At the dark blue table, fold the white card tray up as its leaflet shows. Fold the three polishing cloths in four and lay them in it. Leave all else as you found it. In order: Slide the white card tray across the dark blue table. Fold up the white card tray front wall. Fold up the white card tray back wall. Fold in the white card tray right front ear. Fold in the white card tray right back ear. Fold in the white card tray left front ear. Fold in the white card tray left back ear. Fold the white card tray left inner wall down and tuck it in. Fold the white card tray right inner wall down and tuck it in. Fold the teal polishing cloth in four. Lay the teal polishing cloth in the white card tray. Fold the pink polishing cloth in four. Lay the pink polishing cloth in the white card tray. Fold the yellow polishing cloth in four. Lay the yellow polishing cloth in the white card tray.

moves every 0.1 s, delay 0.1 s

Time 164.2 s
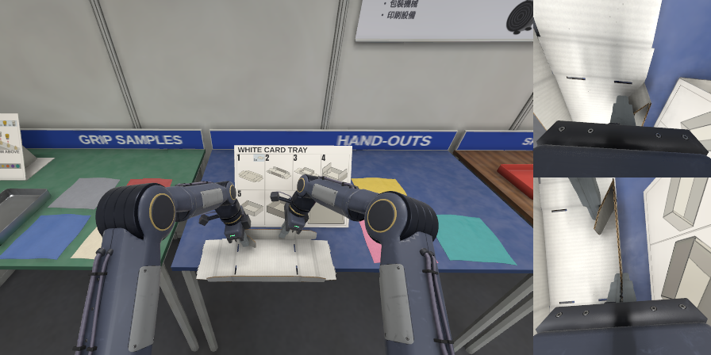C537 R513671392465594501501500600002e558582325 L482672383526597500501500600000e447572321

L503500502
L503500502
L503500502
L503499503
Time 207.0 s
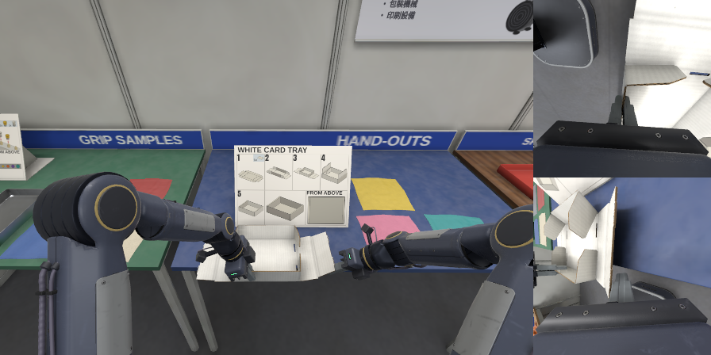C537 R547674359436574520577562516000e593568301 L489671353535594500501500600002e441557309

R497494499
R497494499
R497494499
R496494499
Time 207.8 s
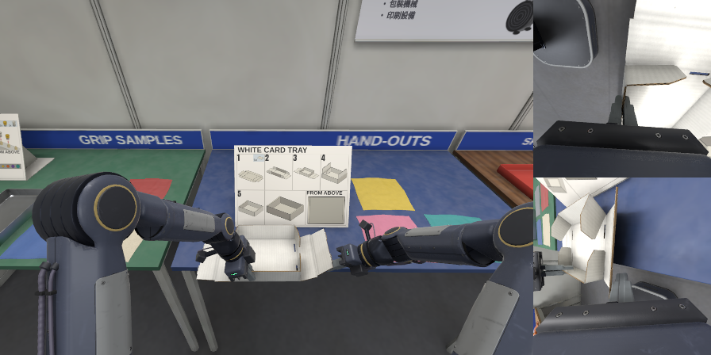C537 R545670359436574520577562516000e591565299 L489671353535594500501499600002e441557309

R496494499
R496494499
R496494500
R496495500
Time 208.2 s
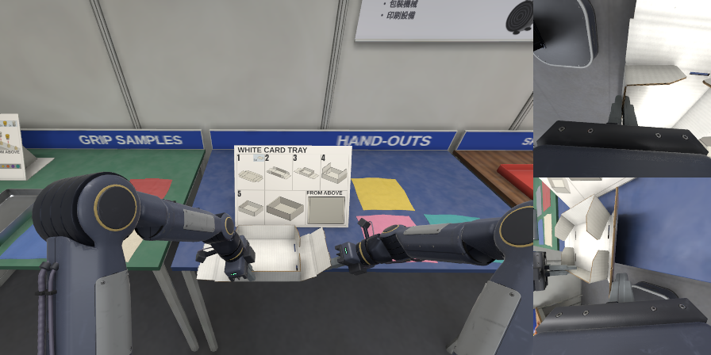C537 R543668359436574520577562516000e590563299 L489671353535594500501499600002e441557309

R496495499
R495495499
R495494499
R495495499
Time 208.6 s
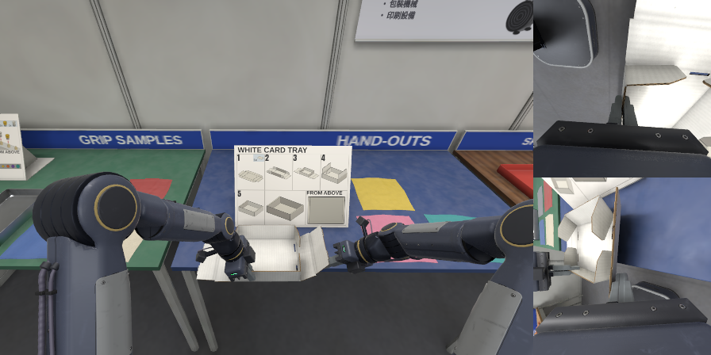C537 R542666359436574520577562516000e589562298 L489671353535594500501500600002e441557309

R496495499
R496495499
R497496499
R498498499
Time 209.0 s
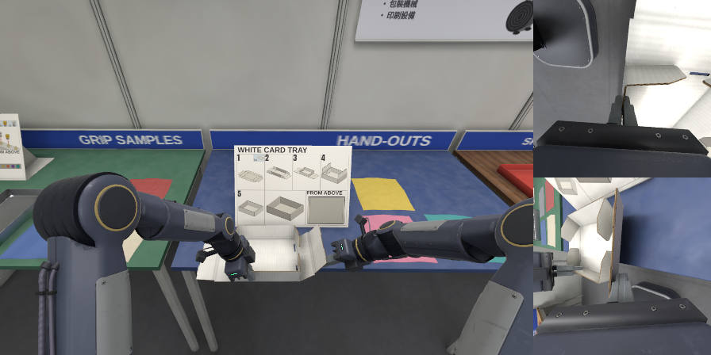C537 R540664359436574520577562516000e588561297 L489671353535594500501500600002e441557309

hold
hold
R498499499500500500510
R496498499500500500507
R495496499499500500500
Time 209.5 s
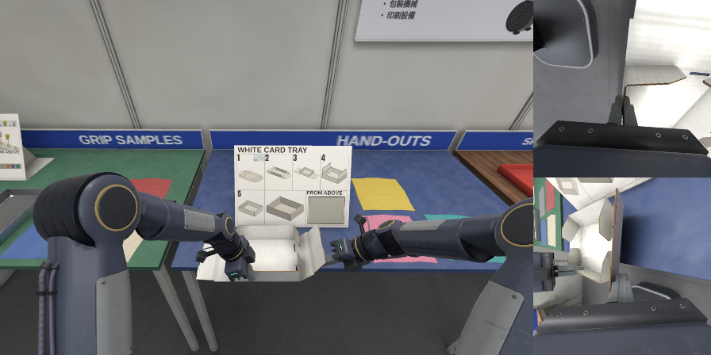C537 R539664359436574520577562516000e588561297 L489671353535594500501500600002e441557309

R494496500499500500512
R495497501498500500500
R495497502498500500518
R495498503498500501500
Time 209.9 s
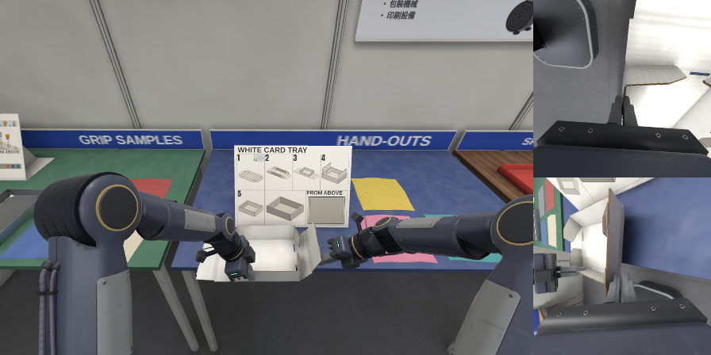C537 R538662360436575518577562514004e587560298 L489671353534594500501500600002e441557309

R496498504498500500500
R496498504497501500519
R496497504
R497498504498500500500
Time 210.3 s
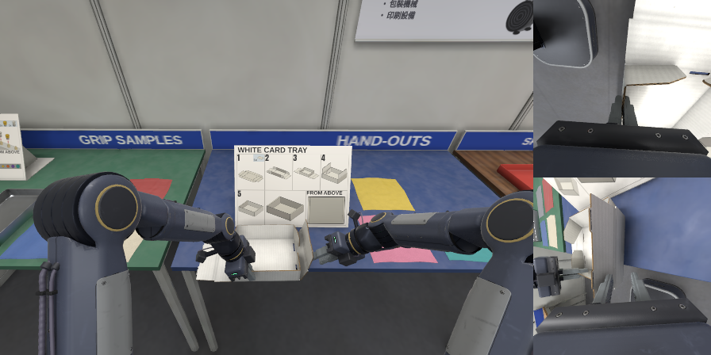C537 R536662361436575516577563511033e585560300 L489671353534594500500499600002e441557309

R496498503497500500511
R496498503497500500500
R496498503498500500500
R496498503498500500500
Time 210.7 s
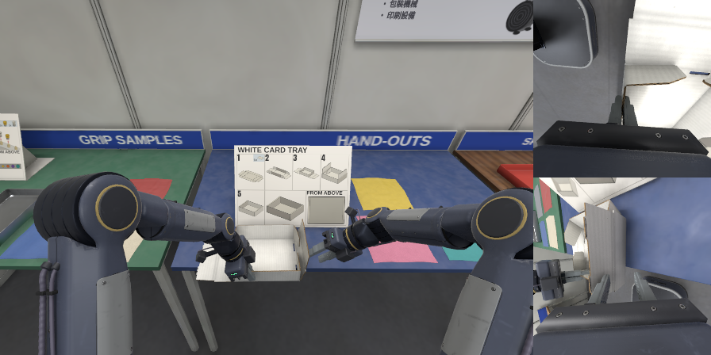C537 R535661363436576513577563509043e583561301 L489671353534594500500499600002e441557309

R495498503498500500507
R495498503498500500500
R495497503498501500500
R495497502498500500500
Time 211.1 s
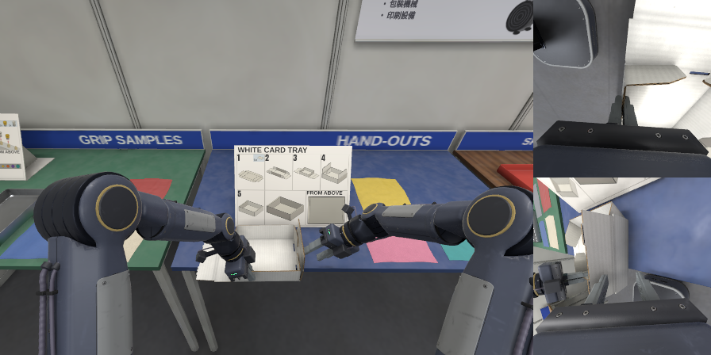C537 R533661365436576510577564507050e581561303 L489671353534594500501500600002e442557309

R495497502498500500500
R496497502
R495496501499501499500
R495496500
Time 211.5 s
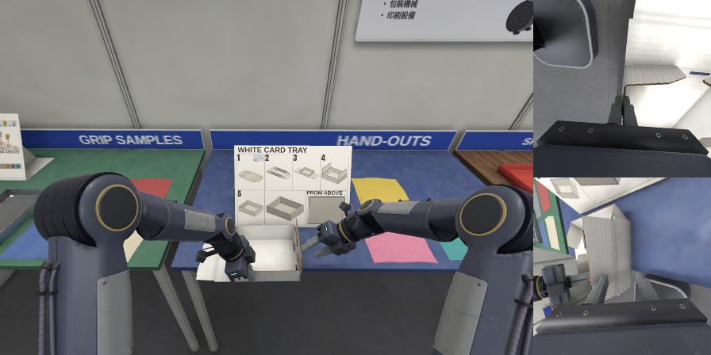C537 R531660366436576508577564505050e579561304 L489671353534594500501500600002e441557309

R495496501499500499500
R495498500499500498500
R494499499499500497500
R494499499499500497500
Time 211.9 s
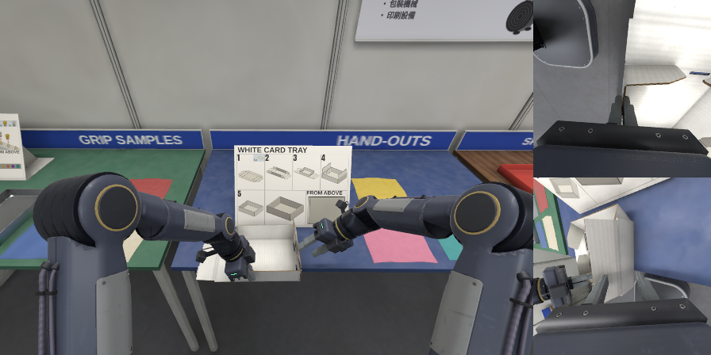C537 R529659366438578507579562504050e577560305 L489671353535594500501500600002e441557309

R494500499498500497500
R493501499498501497500
R494501499499501497500
R494501499499500497500
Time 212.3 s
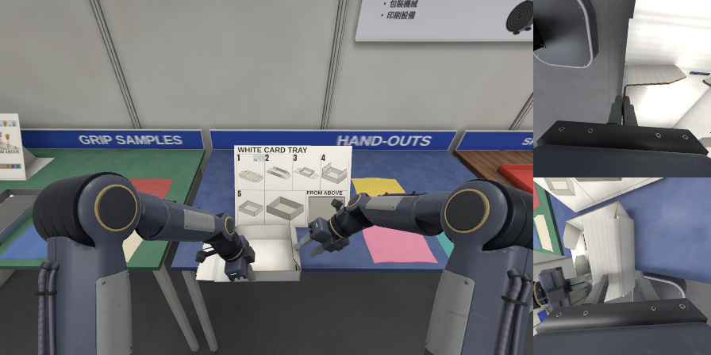C537 R527659366442581506581558502050e574560305 L489671353535594500501500600002e441557309

R494501499499500498500
R494501499499500498500
R495501499499500497500
R495501499499500497500
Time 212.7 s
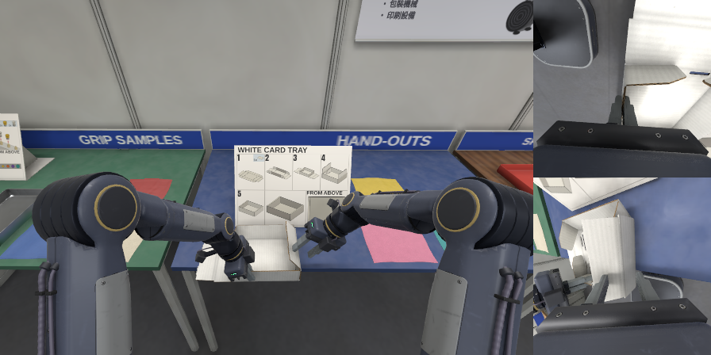C537 R526660366445584504584555502050e571559306 L489671353535594500500499600002e441557308

hold
hold
hold
hold
hold
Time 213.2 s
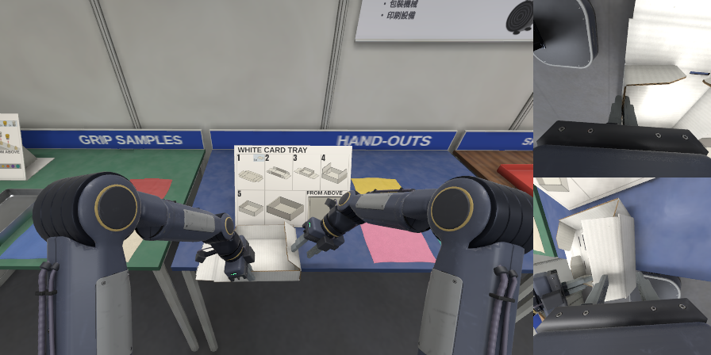C537 R525660366447585504585553501050e569559306 L489671353534594500500499600002e441557308

R497501499499500499500
R496502499499500498500
R496502499499500498500
R496502499499501498500
R496502499499501497500
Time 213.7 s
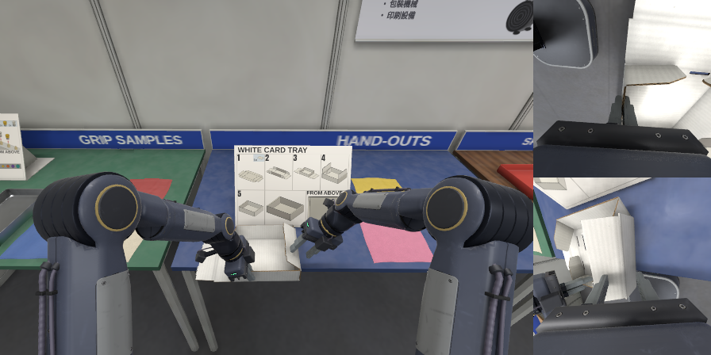C537 R525661366449586502586551501050e567559307 L489671353534594500500499600002e441557308

R495501499499500497500
R494501500499500497500
R493501500499500497500
R494501500500500497500
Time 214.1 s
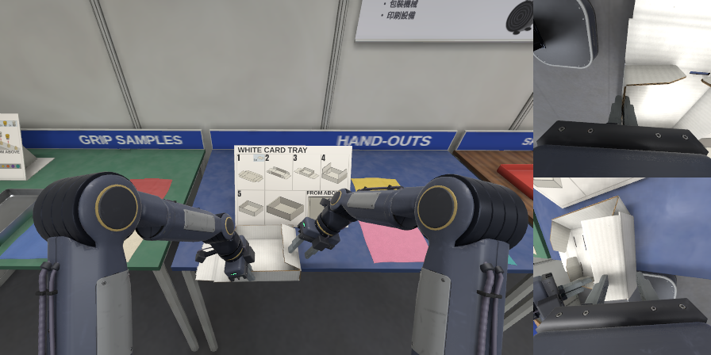C537 R523661366453588501588547499050e564558307 L489671353534594500500500600002e441557309

R494501500500500497500
R495502499499500497500
R496503499499500497500
R497504499500500497500
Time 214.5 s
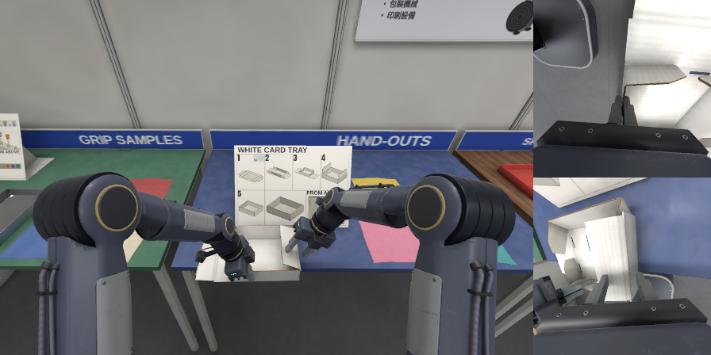C537 R521662367457590500590543499050e561558308 L489671353534594500500499600002e442557309

R498504500501500497500
R498504500500500497500
R498504500500500497500
R499504500500501497500
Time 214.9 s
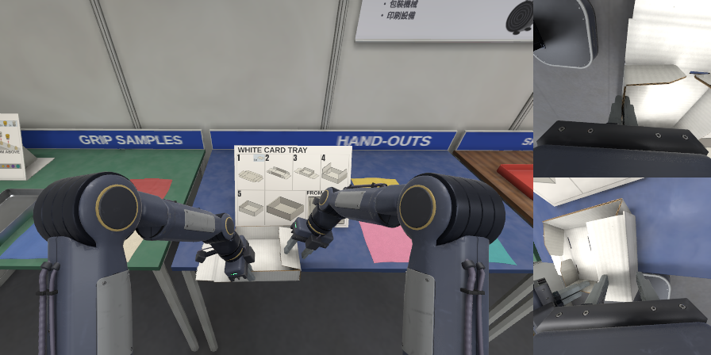C537 R521663367461592500592539499050e558558309 L489671353534594500500499600002e442557309

R499504500500501497500
R499504500500500497500
R499504500500500497500
hold
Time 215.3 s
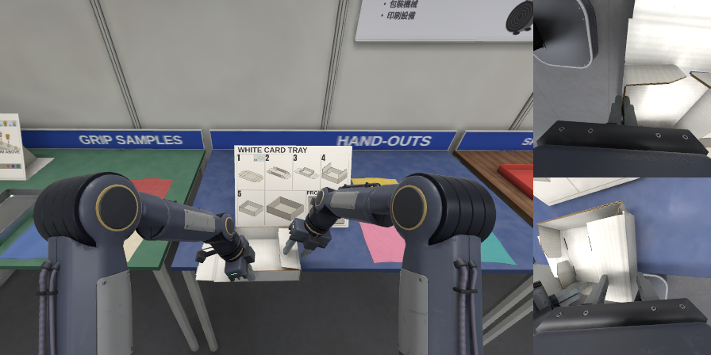C537 R521664367464593500593536499050e556558309 L489671353534594501500499600002e442557309

hold
hold
R500502500
R500503500501500498500
R500503500501500497500
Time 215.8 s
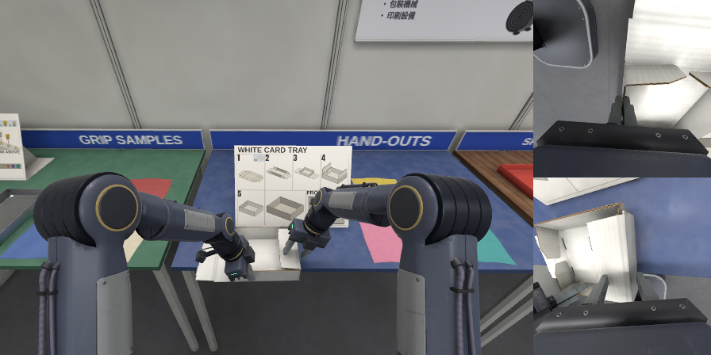C537 R521664367465594500594535499050e555558309 L489671353534594501500499600002e442557309

R500503500500500497500
R501503500500501497500
R501504500501501496500
R501504500501500496497
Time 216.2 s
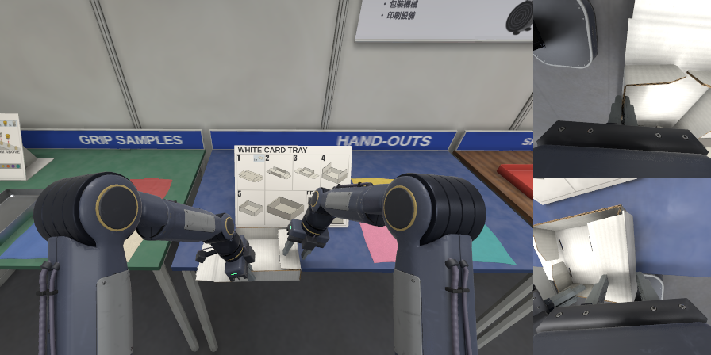C537 R521665367469595500595531499051e553558309 L489671353534594501500499600002e442557309

R501504500500500496500
R501504500500500496500
R501504500501500496500
R502504500501501495500
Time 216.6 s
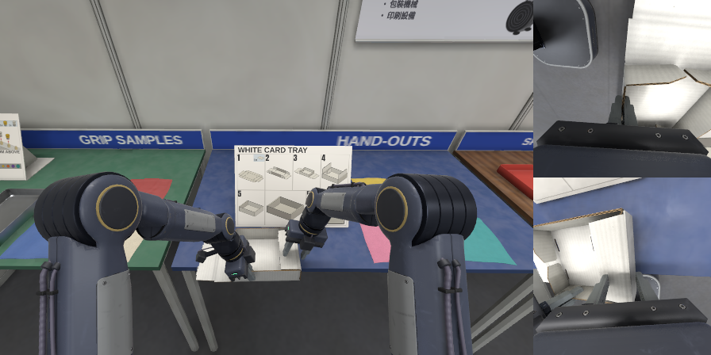C537 R520665367474596500596526499048e551558309 L489671353534594501500499600002e442557309

R502505500500501495500
R501505500500500495500
R501505500500500495500
R501505500500501495497
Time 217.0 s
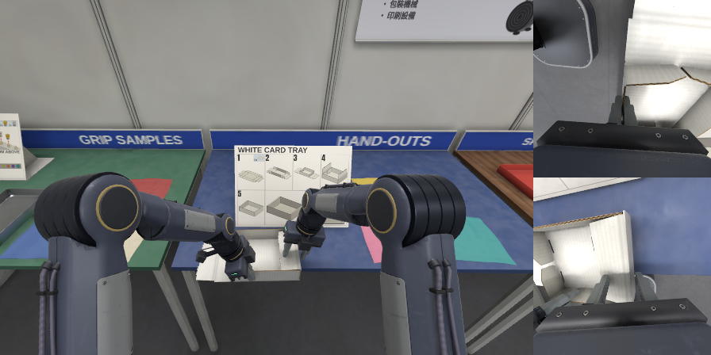C537 R521666367480598500598520499048e547558309 L489671353534594501500499600002e442557309

R501505500500501495500
R501506500501500495496
R502507500501500495500
R503509500500501495500
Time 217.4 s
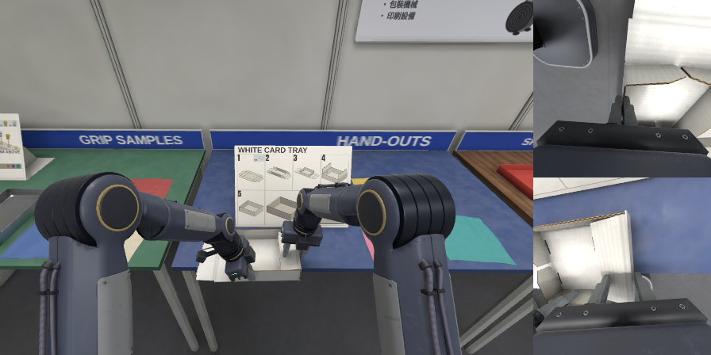C537 R520666368485599501599515499044e544558309 L489671353534594501500499600002e442557309

R500500500500500501500 L500500500500500500500
hold
hold
hold
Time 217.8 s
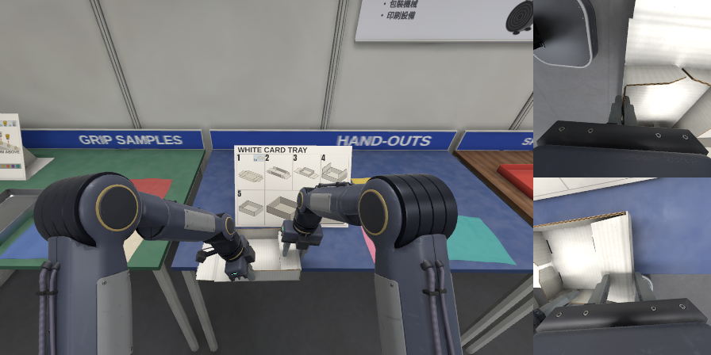C537 R520665368483599501599517500044e544557308 L489671353535594501500499600002e442557309

hold
hold
L500499498500500500540
L500499497
hold
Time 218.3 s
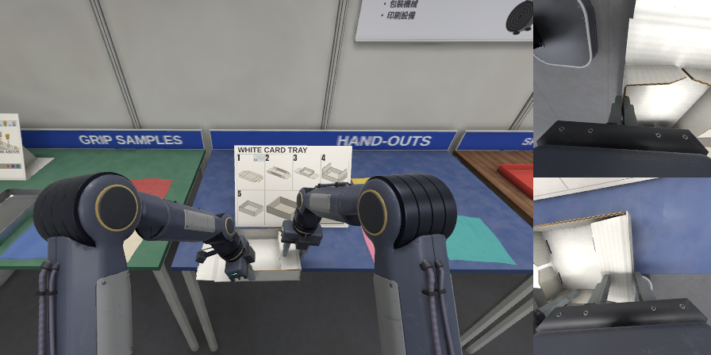C537 R520665368484599501599516500044e544557308 L489671353535594501499499600004e442557308

hold
L500499499
L499496499
L495484499
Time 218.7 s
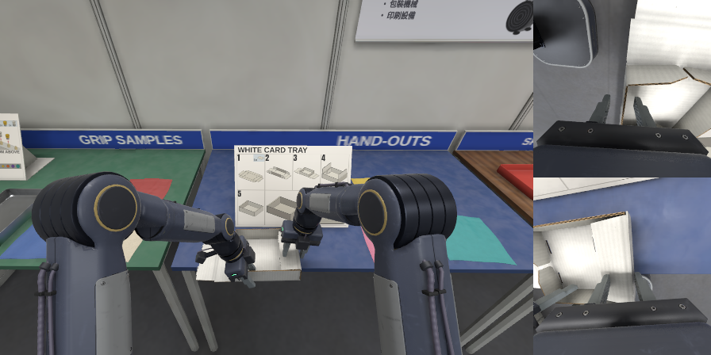C537 R520665368484599501599516500044e544557308 L489671353535594501500499600042e442557308

L490471499
L489466499500502500500
L489468500501504500500
L492481502502507501500
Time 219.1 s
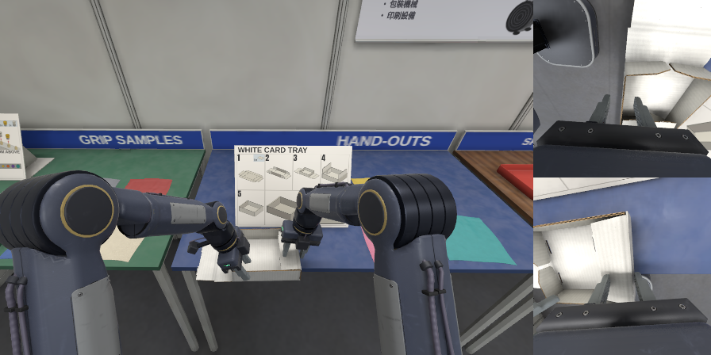C537 R520665368484599501599516500044e544557308 L485659353535594500502499600042e439552302

L495491504504512501500
L498498505504514501500
L498498505505515501500
L498498506505515501500
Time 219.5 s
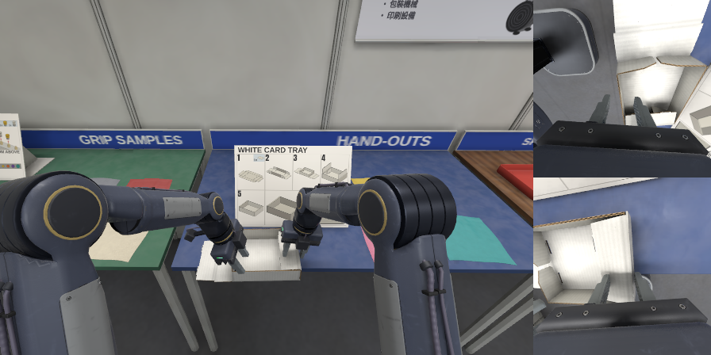C537 R520665368484599501599516500044e544557308 L483656355533594500519494598042e437551300

L498498506505516500500
L498498506505516501500
L497497506505516501500
L497497505505516501500
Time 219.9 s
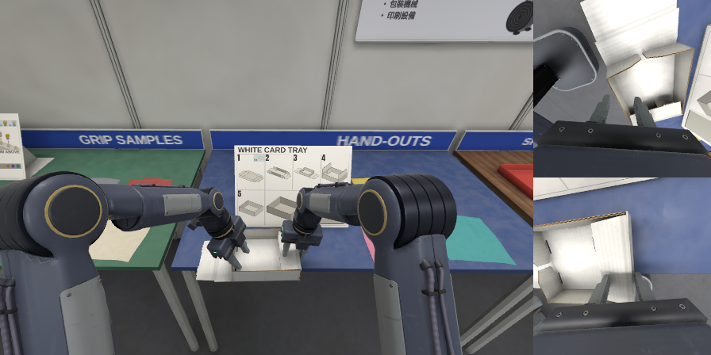C537 R520665368484599501599516500044e544557308 L482655357532595499541487590042e435552302

L497497506505517501500
L498498506505517501500
L497498506506517500500
L497498506506518501500
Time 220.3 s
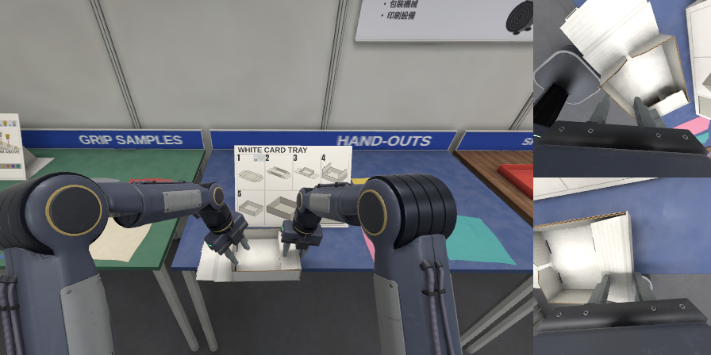C537 R520665368484599501599516500044e544557308 L481654360531595498563481575042e434554303

L497497506505517501500
L497497507505517501500
L497497507506518501503
L497497507506518501500
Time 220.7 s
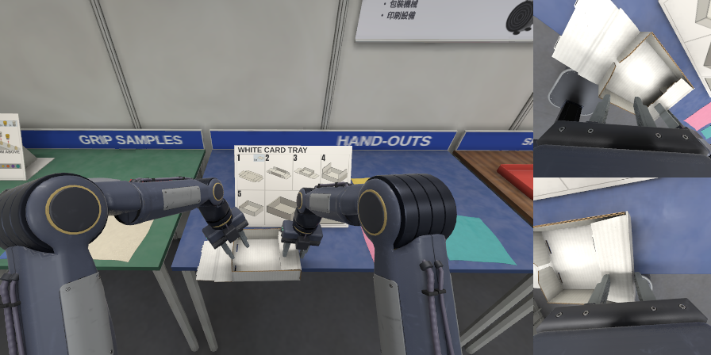C537 R520665368484599501599516500044e544557308 L480653364529596498580477555042e432555305

L497497506506519501500
L497497507506519501500
L498498507506518501500
L497498507506519501500
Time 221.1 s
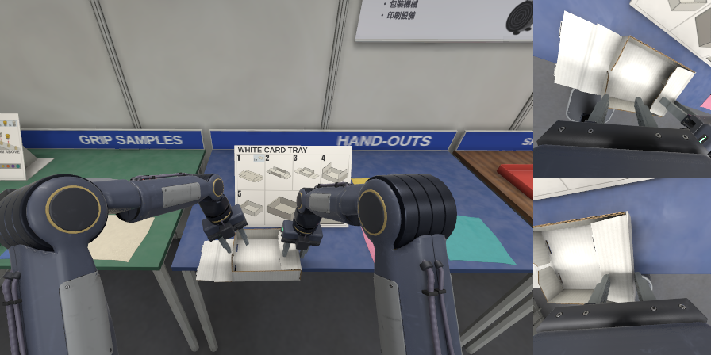C537 R520665368484599501599516500044e544557308 L478652367527596499593474528045e431557306

L497497507506519501500
L498497508506518500500
L499499508506518500500
L501500508506519500500
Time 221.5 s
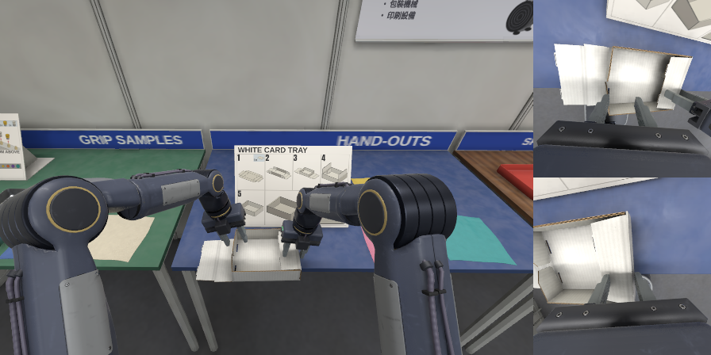C537 R520665368484599501599516500044e544557308 L477651370526596500596474499045e429559308

L502500509506519499500
L503501509506518499500e493512509
L503502510506518499500e493512509
L503501510507518498500e496511508
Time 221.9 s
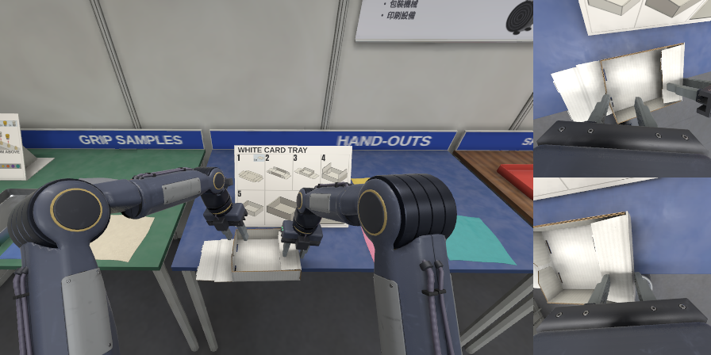C537 R520665368484599501599516500043e544557308 L478652375527596501592474470045e427563311

L503501509506518498500
L503501509506518499500
L503501509506518499500
L503501509507518499500
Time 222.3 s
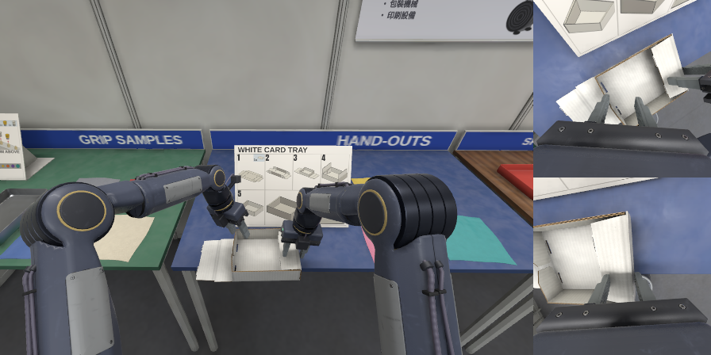C537 R520665368484599501599516500044e544557308 L479653379530595501579476444045e426567314

L503501509506518499500
L503500508506517498500
L502501508506517498500
L502501508506517499500
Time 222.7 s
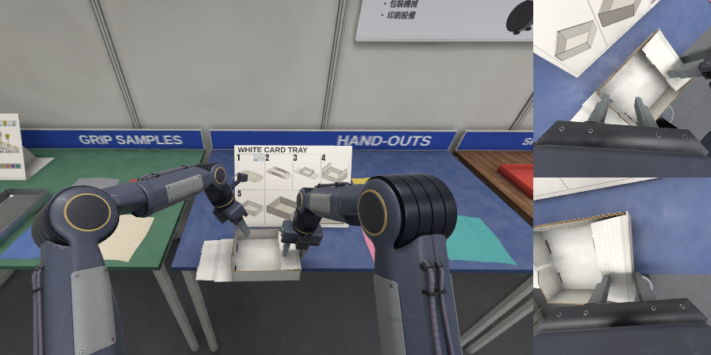C537 R520665368484599501599516500044e544557308 L481653383533595502561481423045e425571317

L503500508506516499500
L503501508506516499500
L502501508505516499500
L503501508505516499500
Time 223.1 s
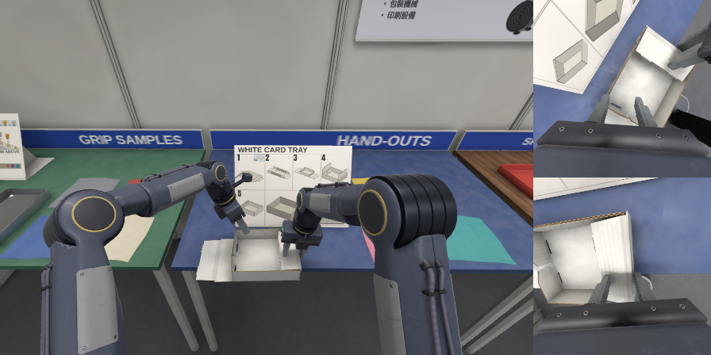C537 R520665368484599501599516500044e544557308 L482654387534594501539487409045e425576320

L503500507505515499500
L503501507506515499500
L502501507506515499500
L502501507505514499500
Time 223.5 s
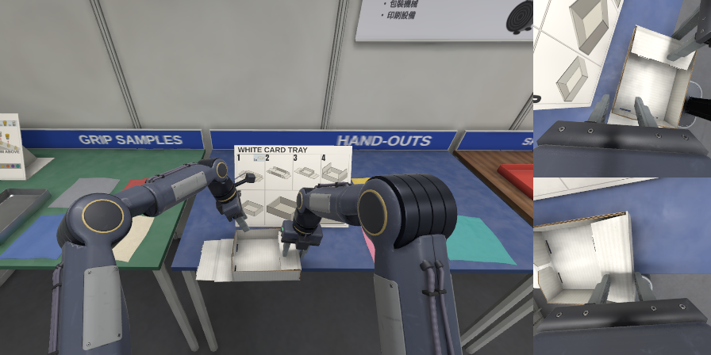C537 R520665368484599501599516500044e544557308 L483655391536593501517494402045e425580323

L503502506504513499500
L506511504503510499500
L509521502502506499500
L512530500
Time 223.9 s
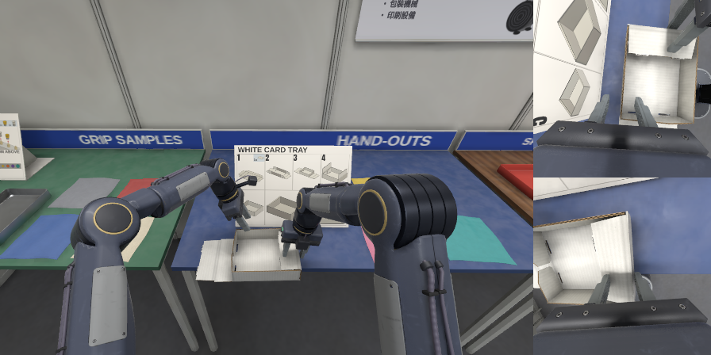C537 R520665368484599501599516500044e544557308 L485658393537593499500499400045e427585325

L512532499
L508520499501500500500
hold
L500500499
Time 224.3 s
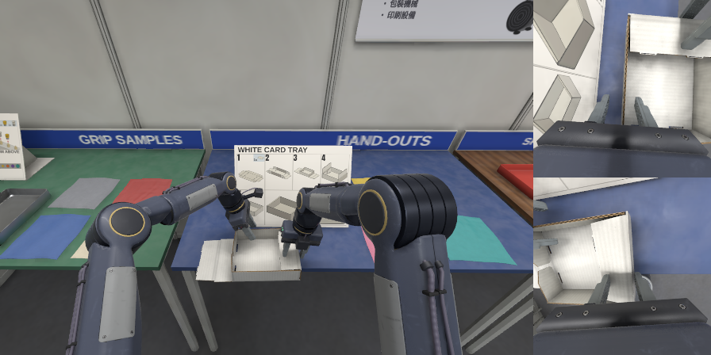C537 R520665367484599501599516500044e544557308 L489669393538593499498500400045e429591328

hold
L500500499500500500489
L501503498
L502506497500499501480
L501505498
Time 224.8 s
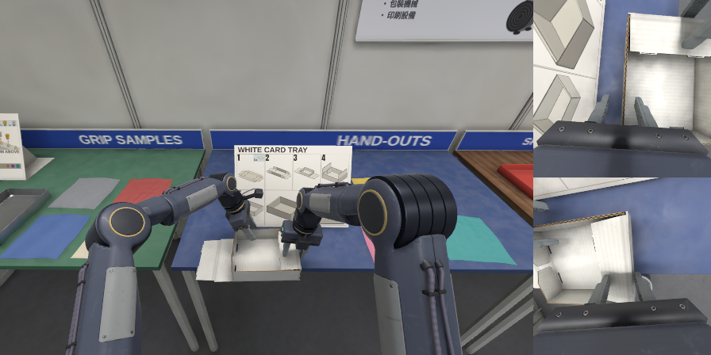C537 R520665368484599501599516500044e544557308 L489669393538593499498500400045e429591328

hold
L500499499
L500499499500500500475
L500499499
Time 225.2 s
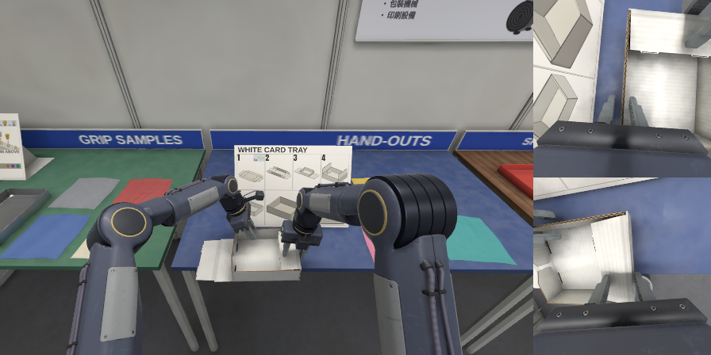C537 R520665368484599501599516500044e544557308 L489671393537593500499500400025e429592328

hold
R501501498
hold
hold
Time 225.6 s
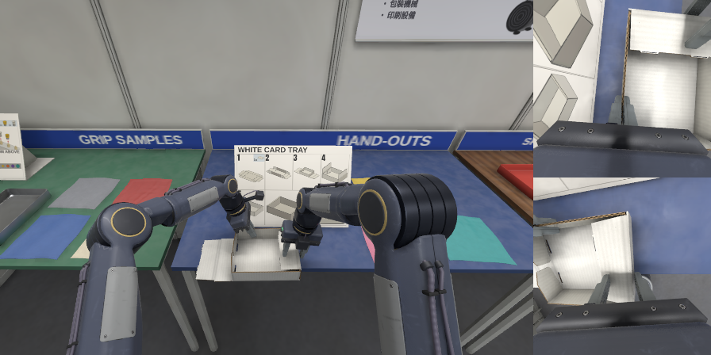C537 R520665368484599501599516499044e544557308 L489671393537593500500500400002e429592328

hold
hold
R501500499
R501499499
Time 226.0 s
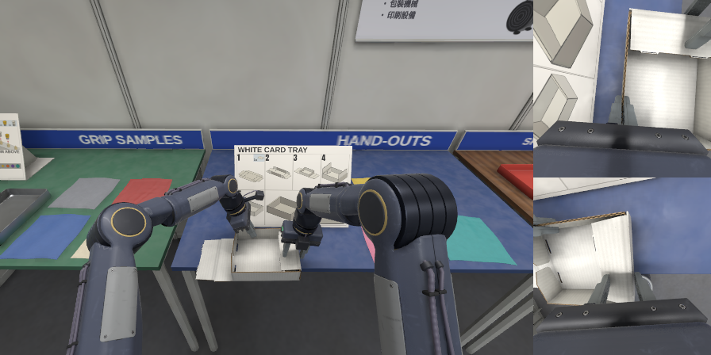C537 R520665367484599501599516499044e544557308 L489671393537593500500500400002e429592328

R501497499
R500496499
R500496499
R500497499
